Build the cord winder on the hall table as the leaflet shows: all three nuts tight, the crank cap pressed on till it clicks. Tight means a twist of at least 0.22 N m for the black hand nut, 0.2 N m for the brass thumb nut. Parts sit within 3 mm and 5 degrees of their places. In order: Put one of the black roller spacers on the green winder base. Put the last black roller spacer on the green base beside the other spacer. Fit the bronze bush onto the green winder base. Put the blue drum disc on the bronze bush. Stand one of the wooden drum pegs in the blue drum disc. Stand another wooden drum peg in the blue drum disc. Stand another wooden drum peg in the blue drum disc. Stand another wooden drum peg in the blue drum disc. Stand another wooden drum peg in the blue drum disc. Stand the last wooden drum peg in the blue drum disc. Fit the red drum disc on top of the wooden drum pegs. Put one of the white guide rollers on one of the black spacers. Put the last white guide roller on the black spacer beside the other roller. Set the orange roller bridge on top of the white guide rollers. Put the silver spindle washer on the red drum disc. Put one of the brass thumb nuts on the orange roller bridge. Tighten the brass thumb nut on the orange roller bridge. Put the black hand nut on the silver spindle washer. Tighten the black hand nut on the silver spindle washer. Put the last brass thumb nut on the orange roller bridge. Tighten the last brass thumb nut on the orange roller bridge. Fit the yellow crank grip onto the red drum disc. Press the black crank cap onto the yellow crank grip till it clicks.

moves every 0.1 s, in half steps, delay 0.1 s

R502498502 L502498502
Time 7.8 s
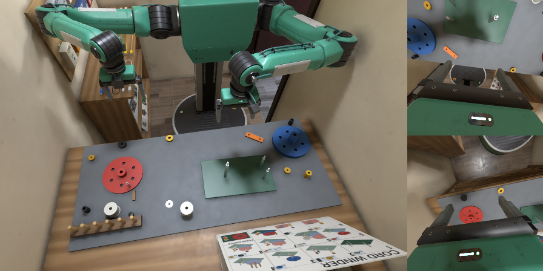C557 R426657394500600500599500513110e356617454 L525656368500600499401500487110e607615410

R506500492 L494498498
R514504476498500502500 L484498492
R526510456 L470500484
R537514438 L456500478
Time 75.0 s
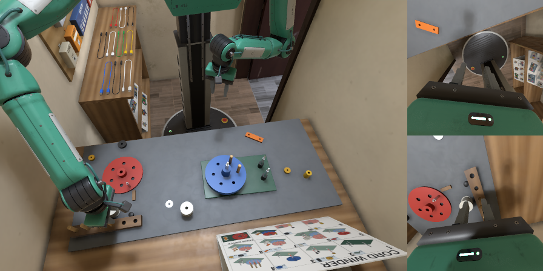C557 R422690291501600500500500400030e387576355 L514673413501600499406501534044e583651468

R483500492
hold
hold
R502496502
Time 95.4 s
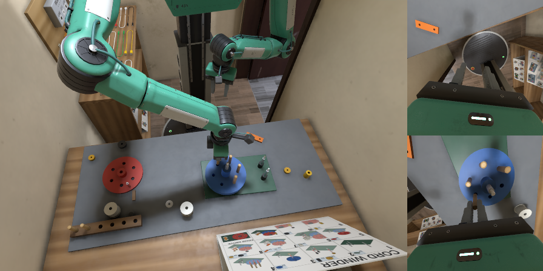C557 R512687346500600500499500400010e437578342 L515673413500600499406501534044e582651468

hold
hold
R500500502
R500504502
R500506502
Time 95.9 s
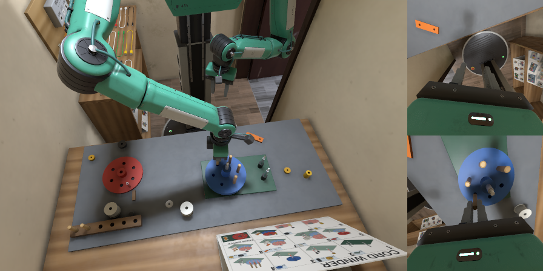C557 R512687346500600500499500400010e437578343 L515673413500600499406501534044e582651468

R500508502
R500510500
R500510502
R500510502
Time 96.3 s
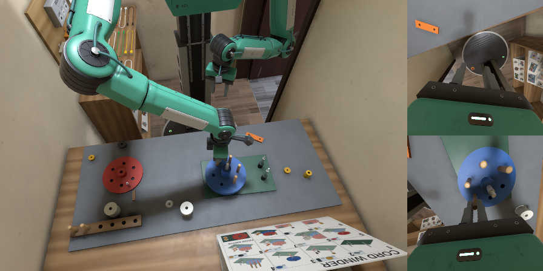C557 R512690345500600500499500400010e438580343 L515673413500600499406501534044e582651468

R498510502
R498510502
R500508502500500500511
R500504502
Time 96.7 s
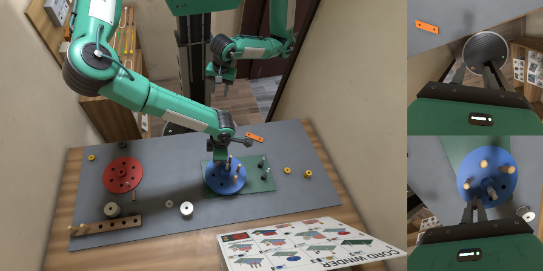C557 R512692345500600500499500400010e438581343 L515673413500600499406501534044e582651468

R500500502
hold
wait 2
R500480502
R498464502
